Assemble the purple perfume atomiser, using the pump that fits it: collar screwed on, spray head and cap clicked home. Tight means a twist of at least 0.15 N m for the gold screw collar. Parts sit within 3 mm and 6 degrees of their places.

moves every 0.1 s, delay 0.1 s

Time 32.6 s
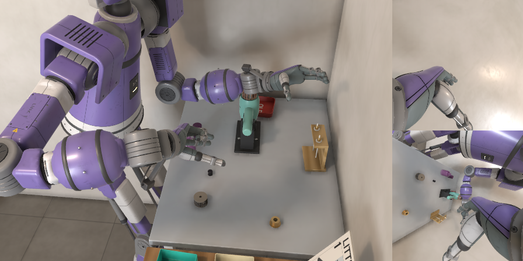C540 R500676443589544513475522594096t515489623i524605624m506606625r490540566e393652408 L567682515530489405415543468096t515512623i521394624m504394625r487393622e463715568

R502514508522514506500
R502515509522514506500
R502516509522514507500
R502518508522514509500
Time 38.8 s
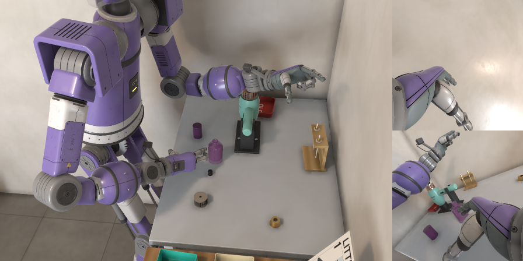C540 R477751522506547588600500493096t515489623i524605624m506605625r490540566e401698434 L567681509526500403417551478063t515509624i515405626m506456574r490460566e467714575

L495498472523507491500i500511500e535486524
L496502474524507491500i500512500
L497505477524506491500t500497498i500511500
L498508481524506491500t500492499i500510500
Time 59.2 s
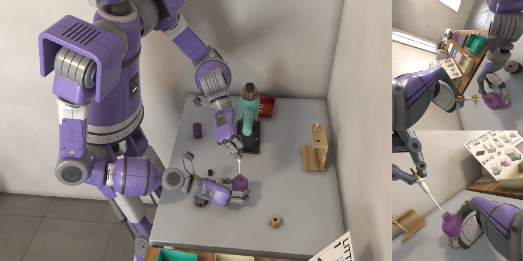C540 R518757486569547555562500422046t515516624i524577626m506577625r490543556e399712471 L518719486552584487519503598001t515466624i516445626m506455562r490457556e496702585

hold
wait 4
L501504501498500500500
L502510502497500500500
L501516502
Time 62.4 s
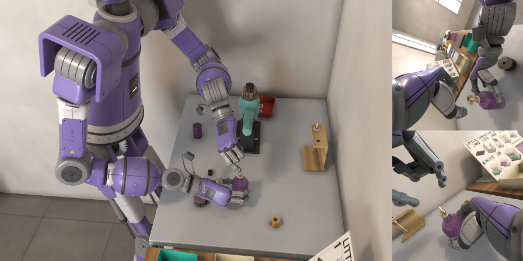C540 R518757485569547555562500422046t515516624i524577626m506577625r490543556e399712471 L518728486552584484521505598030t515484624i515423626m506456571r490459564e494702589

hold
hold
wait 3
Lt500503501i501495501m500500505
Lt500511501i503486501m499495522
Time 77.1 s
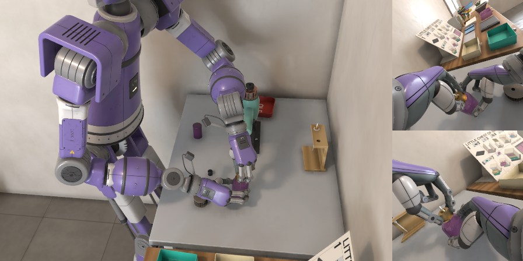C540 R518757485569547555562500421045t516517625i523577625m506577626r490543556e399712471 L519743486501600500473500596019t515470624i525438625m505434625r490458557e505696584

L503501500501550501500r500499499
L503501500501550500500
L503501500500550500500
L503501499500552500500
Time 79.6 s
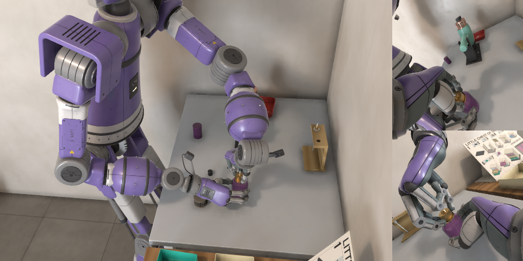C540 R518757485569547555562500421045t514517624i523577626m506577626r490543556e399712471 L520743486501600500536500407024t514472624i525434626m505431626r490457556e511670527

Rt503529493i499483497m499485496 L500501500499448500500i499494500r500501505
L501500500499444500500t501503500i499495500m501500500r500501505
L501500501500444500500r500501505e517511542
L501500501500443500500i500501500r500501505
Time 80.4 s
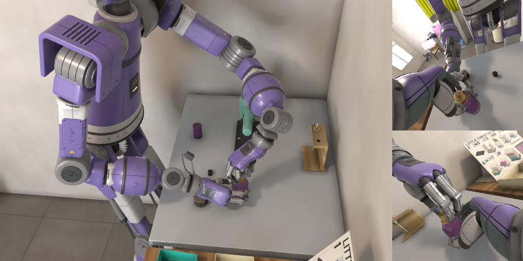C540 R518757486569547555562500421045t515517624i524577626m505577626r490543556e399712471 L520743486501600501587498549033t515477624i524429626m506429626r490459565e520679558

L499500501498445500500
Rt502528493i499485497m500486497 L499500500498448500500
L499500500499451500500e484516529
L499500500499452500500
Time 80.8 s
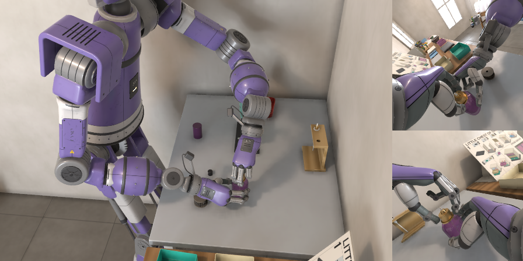C540 R518757486569547555562500421045t515517624i524577626m505577626r490543556e399712471 L520744486501600501524499597033t515477624i524429626m506429626r490459566e517684579

L499500500499450499500
L499500499499448499500
Rt502526494m500487496 L499500499500445499500
L500499499500443499500
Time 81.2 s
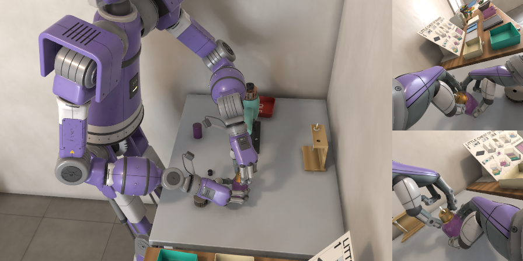C540 R518757486569547555562500421045t515517624i524577626m506577626r490543556e399712471 L520744486500600500460500592033t515477624i524429626m506429626r490459566e505695583

L500499499500442499500
L500500500500442499500e461522454
L499500500501443499500
Rt502527493 L499500500501446499500
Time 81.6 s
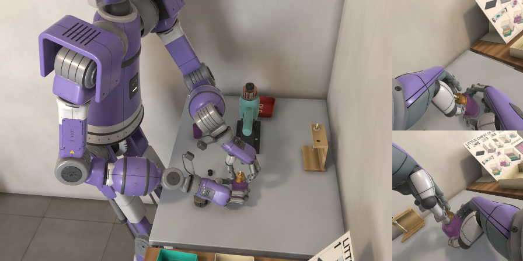C540 R518757486569547555562500421045t515517625i524577626m506577626r490543556e399712471 L520744486500600499402500518034t515478624i524429626m506429626r490459566e488708568

L498500500501455499500t500499500e483498455
L498499500502469499500e499493470
Rt503530493i499484497m499486496 L499499500501484499500
hold
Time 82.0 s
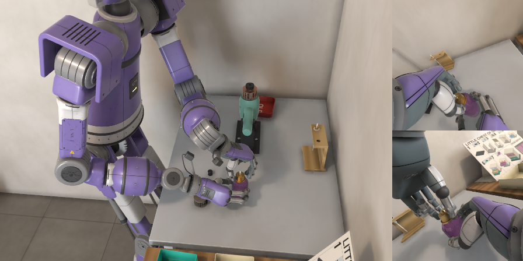C540 R518757486569547555562500421045t515516624i524576625m506577626r490543556e399712471 L520743486501600500408501460033t515477624i524429626m506429626r490459566e481708550

R500500500 L500500500
hold
Lt500496500i500505500m500505500
Rt502529493i498485497 Li500506500m500506500
Lt500496500i500506500m500506500
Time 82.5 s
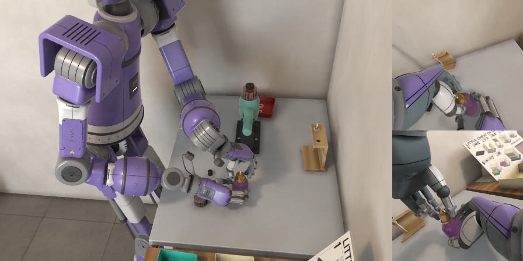C540 R518757486569547555562500421045t515516624i525576626m505577626r490543556e399712471 L520743486501600500409501459031t515476624i524430626m506430626r490459566e481708549

Lt500501500i500506500m500506500
Lt500493498i499503499m500503498r500500499
Lr500500498
L500500500500506501500t501490498i499502499m500503498r500500497
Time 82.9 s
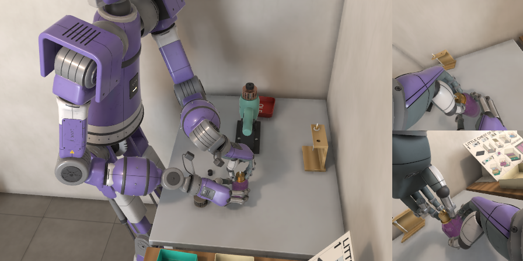C540 R518757486569547555562500421045t515516624i524576625m505577626r490543556e399712471 L520743486501600500409501459024t515475624i524437626m507436626r490459566e481708549

L500500500500519500500i500504499m500505499r500500497
L500500500500533500500t500491498i500505499m500506498r500500497e518500532
Rt502530492i499484496 L500501500500546500500t500490498m499507498
L500501500500554500500t500488498r500499498
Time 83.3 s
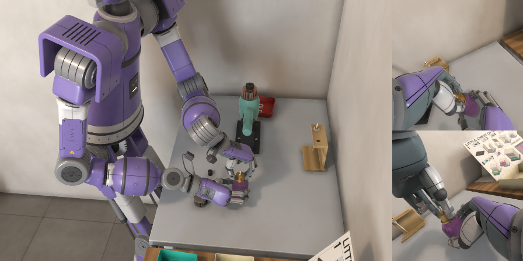C540 R518757485569547555562500421045t515516624i524577625m505577626r490543556e399712471 L520743486501600500401501486021t516473624i524438625m507435625r490459562e484708557

L499501501501558501500t500487497i499504499m500507498e535484550
L499501501501558501500t500485496m500508497
L499501501500559501500t500484496i499505499r500500499e540469538
L499501501499555501500t500483495i499506498m500510496
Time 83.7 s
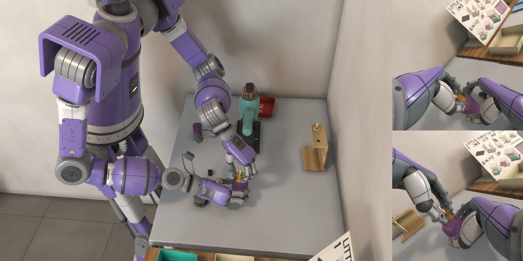C540 R518757486569547555562500421045t515516624i524576625m505577626r490543556e399712471 L519743486501600501424500565021t516473624i524439625m506435626r490458561e498702577

L500501502500552501500
L501501502500551501500t500482495i499507498m500511496r500500499
L502501501500548502500t500480494i499507498
L502501501501546501500m499512495r500499499
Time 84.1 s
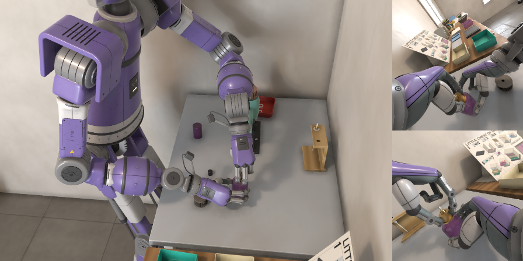C540 R518757486569547555562500421045t515516624i524576625m505576625r490543556e399712471 L519744486502600501486500599020t515472624i524439625m506435626r490459560e514687584

L502501501501547500500t501478493i498508497m499513495r500499499
L502501501501549501500
L502501501501552501500t501477492i498509497m500514494r500500499
L502501500501556500500t500476492m500515494
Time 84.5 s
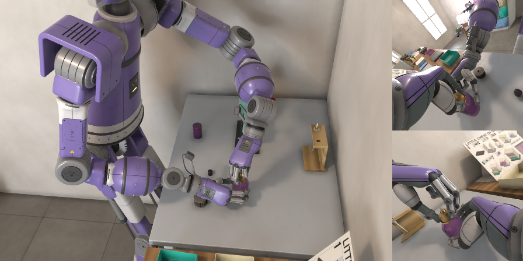C540 R518757486569547555562500421045t516516624i524576625m505577626r490543556e399712471 L519744487501600500554499584020t516472624i524439625m506435626r490458558e521679574

L502501500501557500500t500475491i499510496r500500499
L501502500501559500500
L501502500501558499500t501473490i498511496m500516493r499499499
L501501500502558499500e484484445
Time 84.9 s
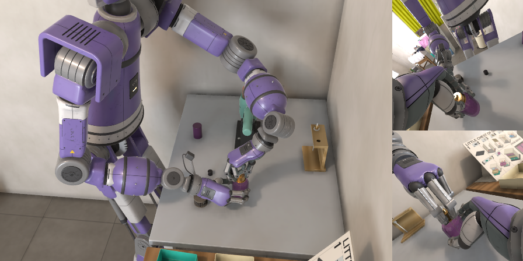C540 R518757486569547554562500421045t516517624i524577625m505577626r490543556e399712471 L519744487500600499600500504019t515471624i524439625m506435626r490458557e520675550

L502501500502559498500
L502501499501558498500
L501501499501554499500
L501501499501546499500
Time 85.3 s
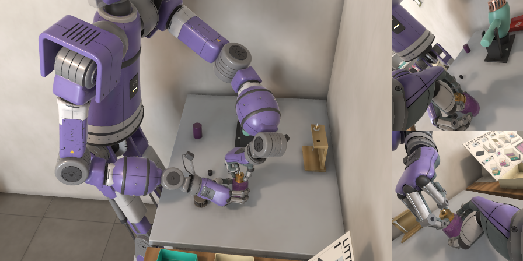C540 R518757486570547554562500421045t515516624i524576625m505577626r490543556e399712472 L520744487500600499568500427019t515471624i524439625m506435626r489457557e514670531

L501501499501533499500
L500501499500517499500
hold
hold
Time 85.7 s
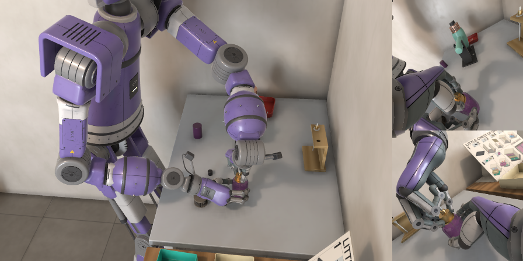C540 R518757486570547554562500421045t515516624i524576625m505577625r490543556e399712472 L520744487500600500525500403019t515471624i523439625m506435626r489457557e513669527

L500501499500499499500t501477492i499509497m500514494r500500499
L500501499500498499500t500490498i499504499m500506498
Lt500501500i500499500m500499500r500500501
L500501499499496500500t500501500r500500501
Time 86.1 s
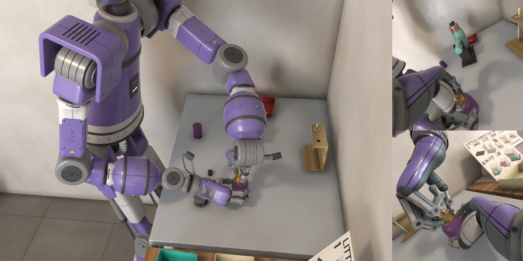C540 R518757486570547554562500421045t515516624i524576625m505577625r490543556e399712472 L520744487500600501525500403020t515472624i524439625m506434626r489457556e512669527

L500501500499484500500t500501500i500498500m500498500
L500500500500470499500t501502500i500498500m500497500
L500500500500457500500t501504500i500494500m500495500
L499501500500448500500i500493500m500495500r500502504
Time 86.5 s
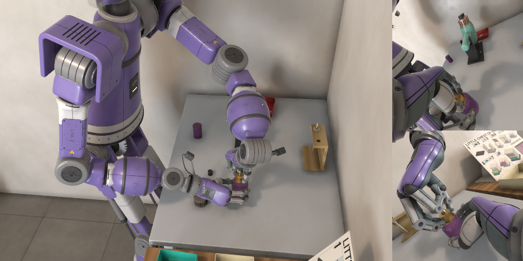C540 R518757485569547555562500421045t515516624i524576625m505577626r490543556e399712471 L520744487501600500542500409024t514474625i524437625m506433626r489457557e512670528

L500501500500444500500m500498500r500501505
L500500500499444500500r500501505
L500499500499444500500r501501505e515514551
L500500500499444500500
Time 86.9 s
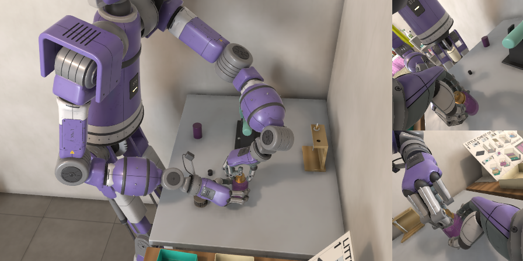C540 R518757485569547555562500421045t515516624i524576625m505577625r490543556e399712471 L520744487501600500597499476033t515477624i524430625m506428626r489458562e517675541

L500500500499442500500r500501503
L499500500499443500500e501514559
L499500500499445500500i500499501
L499500500499445500500
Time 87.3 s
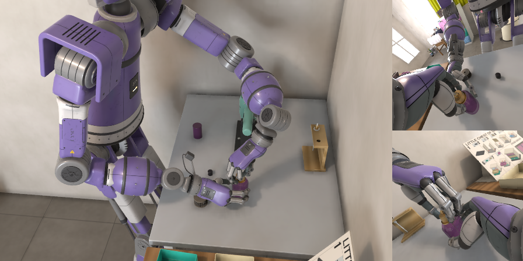C540 R518757486569547555562500421045t515516624i524576625m505577626r490543556e399712471 L520744487501600501581498558033t515477624i524430625m506429625r490460566e519682565

L499500500499447500500e486514540
L498500500498450500500
L498500500499451499500
L498500499499449499500
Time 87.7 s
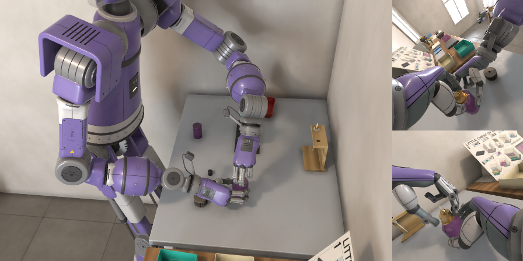C540 R518757486569547555562500421045t515516624i524576625m505577626r490543556e399712471 L520744487500600501524499597034t515477624i524429626m506429625r490460566e513687582

L499500498499447499500
L499499499499445499500
L499499499500444499500
L500500499500443499500
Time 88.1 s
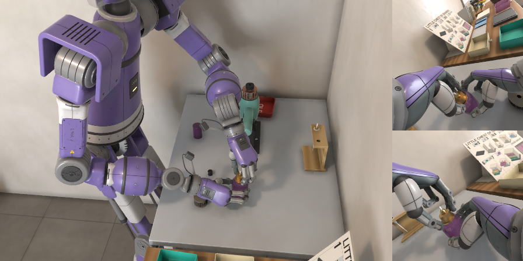C540 R518757486569547555562500421045t515516624i524576625m505577625r490543556e399712471 L520744487500600500439500579034t515477624i524429626m506429625r490460566e499701581

L499500499501447499500
L498499499501456499500
L498499499501469499500e483505470
L499500500501485499500
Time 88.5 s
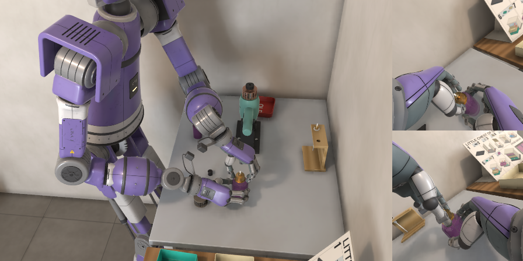C540 R518757485569547555562500421045t515516624i524576625m505577626r490543556e399712471 L520744487500600499401500515034t515477624i524429626m506429625r490460566e483710564

hold
L499499499
hold
Lt500495500i500507500m500505500
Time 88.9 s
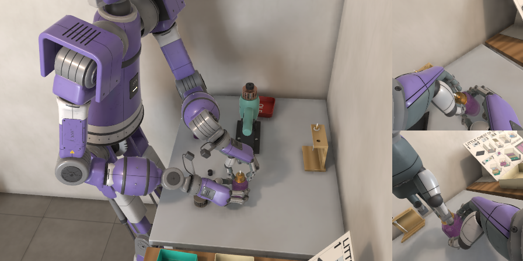C540 R518757486569547555562500421045t515516624i524576625m505577626r490543556e399712471 L519744487500600500400500501034t515477624i524429626m506429625r490460566e481710561

hold
Lt500495500i500507500m500505500
Lt500498500i500505500m500505500
Lt500496499i499504499m500502499
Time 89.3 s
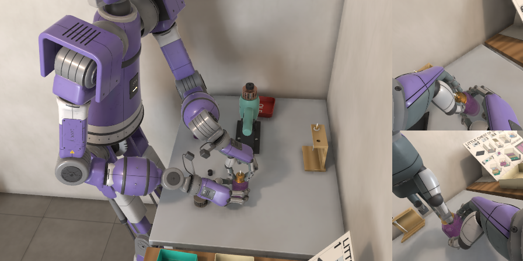C540 R518757486569547555562500421045t515516624i524576625m505577625r490543556e399712471 L519744487501600500400500501024t515474625i524435626m506434626r490460566e481710560

Ri497484497m501486496 Lt500492498i499505498m500503498r500500498
L500501500500506500500t501489497i499506498m500504498r500500497
L500500500500520500500m500505498
L501500501500534500500t501488497i499507498m500506498r500500497
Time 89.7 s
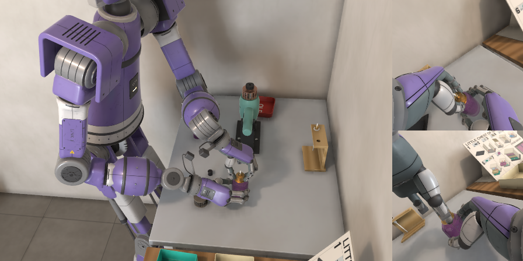C540 R518757485569547555562500421045t515516624i523576625m506577625r490543556e399712471 L519744486501600500400501509022t515472624i524437626m506435625r490460564e482710561

L501501501500546500500t501488497m500507498r500499498e531487540
L500501500500553501500t500486497i499508498r500499498
L501501500500555501500t500485496m500507498
L501501501500556501500t500484496i499508498r500500499
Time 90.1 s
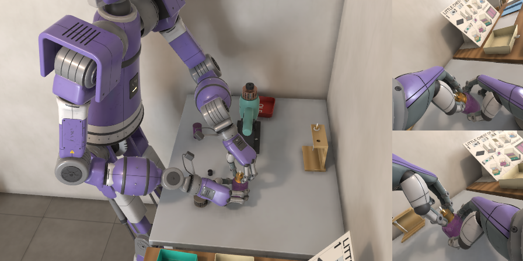C540 R518757486569547555562500421045t515516624i523576625m507577625r490543556e399712471 L519744486501600501431500572021t515473624i524438626m506435625r490459561e493705577

L501501501500554501500t501482495m500508497r500500499
L501501501500553501500
L501501501500551501500t501480494i498510497m499510496r500499499
L502501501501549501500
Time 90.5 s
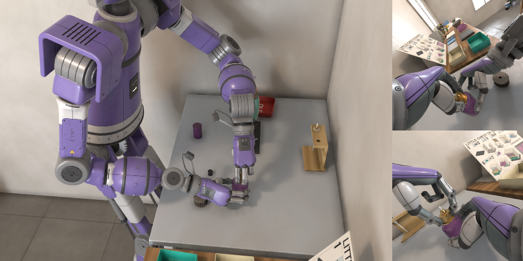C540 R518757486569547555562500421045t515516624i523576625m507577625r490543556e399712471 L519744486501600500495500600021t515472624i524438626m507435625r490459560e510691584

L502501500501550501500t501479493i498511496m499511495r500500498
L502501500501553500500t502478492m500512495
L501501500500554500500t501477492i498512496r500500499
L501501499501555500500t501476492i498513496m500513495r500499499
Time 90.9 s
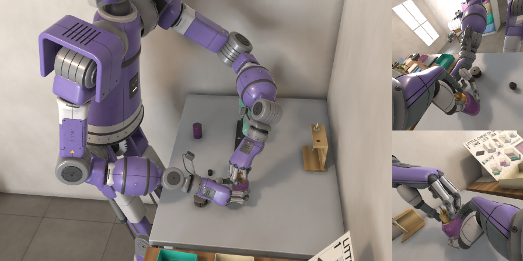C540 R518757486569547555562500421045t516516624i523577625m507577625r490543556e400712471 L519744486501600500566499576020t516471624i524438626m506435625r490458558e519682572

L501501499501547500500
L501501500501538500500t502474491i497514495m499514494
L501501500501531499500
L501501500501524499500t502473490i497515495m499516493r500500499
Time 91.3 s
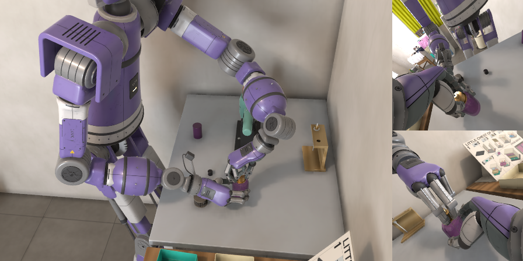C540 R518757486570547554562500421045t516517624i523577625m507577625r490543556e399712471 L519744486500600499600500509020t516471624i524437626m506435626r490457557e519678552

L501501500501522499500
L501501500501522499500
L501501500501521499500
Rt500530492i499484497 L500501500501522499500
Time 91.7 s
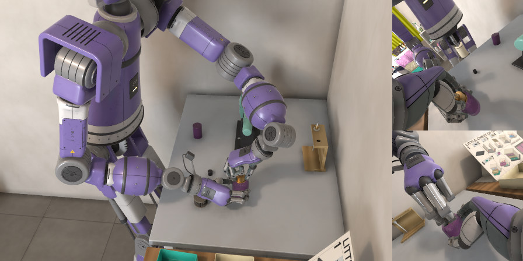C540 R518757486570547554561500421045t516517624i523577625m507577625r490543556e400712472 L519744486500600500597500477020t518471624i524437626m506435626r490457557e517676541

L500501500500522499500t497473489r500499499
L501500500500521499500
L501500500501514499500t494472489m500513494
Lt492473490i498517494
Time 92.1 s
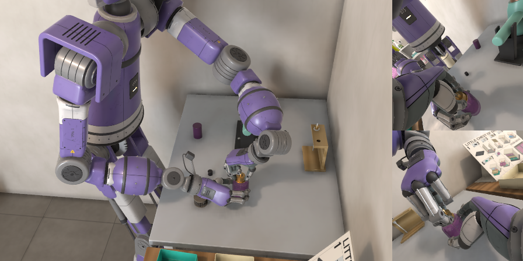C540 R518757486570547554561500421045t516516624i523577625m507577625r490543556e399712472 L519744486499600500587500451019t521471624i523436626m506436625r490457556e514674534

L501501500500502499500
hold
Lt490473489
Lt494479493i499513496m500510496
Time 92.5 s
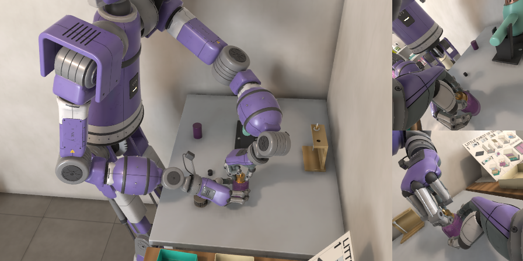C540 R518757486570547554561500421045t516516624i523577625m507576625r490543556e399712472 L519744486499600500585501447019t521471624i523436626m505436625r490456556e514673533

L501501500500502499500t496492498i500505499m500504499
L501501501500503499500t500501500i500499500m500499500
L501501500500503499500i499499500m500499500
L501501500500503499500t500502500i499498500m500498500
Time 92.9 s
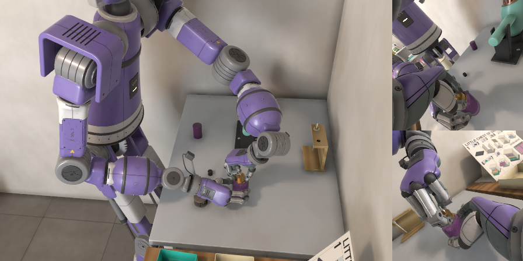C540 R518757485570547554561500421045t515517624i523577625m507577625r490543556e399712472 L519744486499600500584500446021t521471624i524435626m505435626r490456556e514673533

L500500500500503499500t500503500i500498500m500498500
L500499500500503499500t499505500i500495499m500495499r500501501e501496499
L500489500t497507500i500491499m501492499r500502505e506492502
L499477500500500500500t495505500i500493499m501494500r500501505
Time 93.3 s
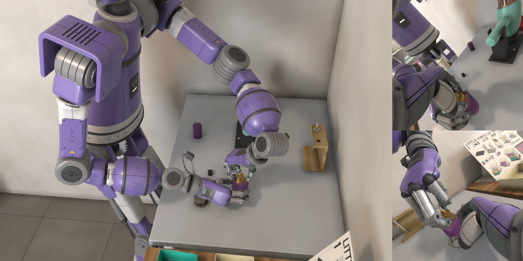C540 R518757485569547555562500421045t515517624i523576625m507577625r490543556e399712471 L520744486501600500581499442030t521476624i523431626m505431625r490457556e514672532

L497472504500494500500i500497500r500501505
L493475508500487501500t497501500i500501500r500501505
L490487512500480501500r500501504
L487500514500476501500r500501503
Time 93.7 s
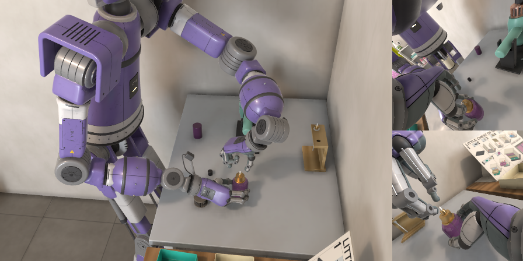C540 R518757485569547555562500421045t515517624i524576625m507577625r490543556e399712471 L518733488501600500588499453038t516479624i523426625m506426625r490459563e519670539

L487507514500474501500t499500500
L487509514500473500500e504512538
L488511514500473500500r500500501e502512539
L488511514500474501500e499513538
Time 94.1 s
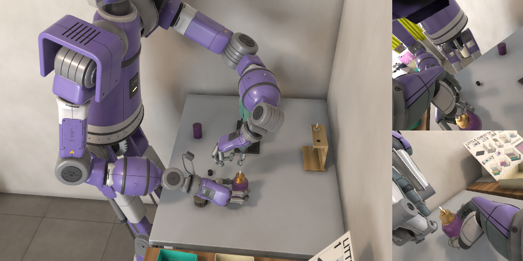C540 R518757485569547555562500421045t515517624i524576625m507577625r490543556e399712471 L512735494501600500599499486038t515480624i523427625m506426625r490460565e522675556

L488512514500474501500e497512538
L488512513500474501500
L488512513500474500500
L488512514500474500500
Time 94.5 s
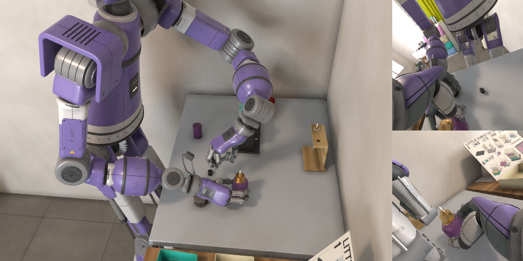C540 R518757485569547555562500421045t514517624i524576625m507577625r490543556e399712471 L506741500500600501595500531038t515480624i523427625m506426625r490460566e520680573

L489512514499474500500
L489513513499474501500
Rt503530492i499485497m499486496 L489514512500474501500
L489515512500474500500
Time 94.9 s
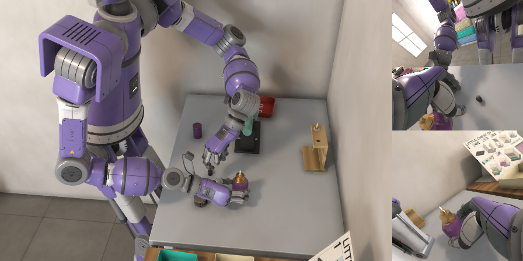C540 R518757485569547555562500421045t515517624i524576625m507577625r490543556e399712471 L501747506500600500575500566038t515480624i523427625m506426625r490460566e514684589

L490516511500474500500
L491517510500475500500
L493518508500480500500
L495518506499487500500
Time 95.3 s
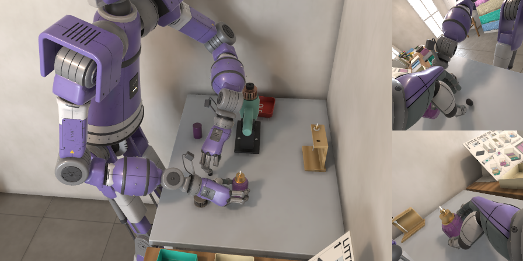C540 R518757485569547555562500421045t515517624i524576625m506577625r490543556e399712471 L497753510500600501549500587038t515480624i523427625m506426625r490460566e506687601

L497512503500493500500
L499505501
hold
hold
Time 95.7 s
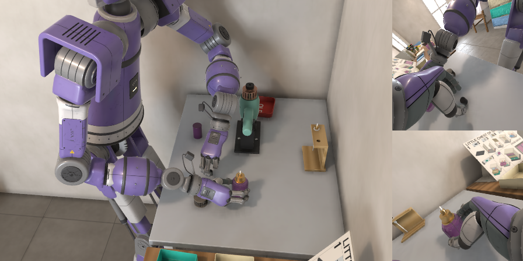C540 R518757486569547555562500421045t515517624i524576625m506577625r490543556e399712471 L496758512500600500537500593038t515480624i523427625m506426625r490460566e502689603

L499506500t500498500i500502500m500502500
L499512500t500492500i500508500m500508500
L499513500t500488500i500512500m500512500
L500511501t500489500i500512500m500512500
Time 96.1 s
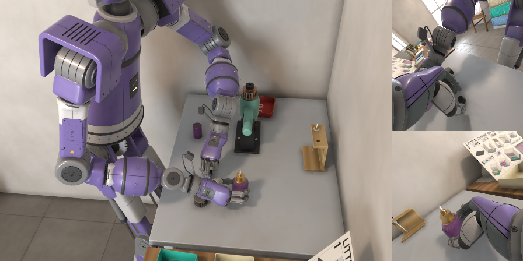C540 R518757486569547555562500421045t515517624i524576625m506577625r490543556e399712471 L495761512500600500537500593029t515475624i523432625m506431626r490460566e502690603

L500507501t500495500i500503500m500505500
Lt500496499i500503499m500503499r500500499
Lt501489496i499506498m500505497r500500497
Lt501484494i499509497m500508496
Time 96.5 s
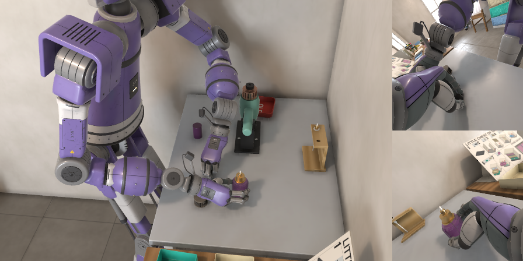C540 R518757486569547555562500421045t515517624i524576625m506577625r490543556e399712471 L495764512500600500537500593013t515467624i523439625m506439625r490460566e501691602

Lt501488496i499507498m500507497r500500497
Lr500500497
Li499507498
Lt501488496r500499497
